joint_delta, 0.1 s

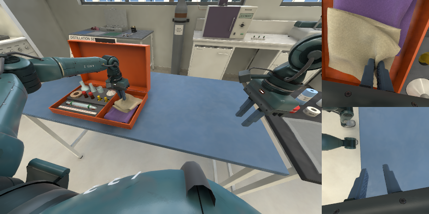R joints 104 53 -92 113 -73 90 137, 405 -188 178, -3 14 -99, 97 23 0, 31. L joints 97 49 -112 70 -76 75 17, 548 363 42, -1 -6 -100, 2 100 -6, 8. Torso joints 376. Base. Head 14 44. Camera 109 20 458, 70 17 -69, 24 -97 0

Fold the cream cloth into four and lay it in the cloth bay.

L498499500496500499497508 B500500500 E500500
